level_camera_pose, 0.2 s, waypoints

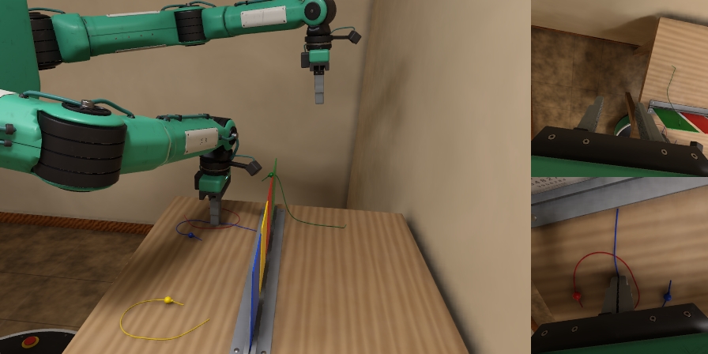R -98 453 825, 0 100 -1, -13 -1 -99, 1. L 148 199 1041, 10 100 -1, -10 0 -99, 50. Camera 465, 2 38 92, 100 -4 0
R475613456500600499487499401001 L537550510510600499490500401050

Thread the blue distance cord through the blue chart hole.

R475613456499600499486499401002
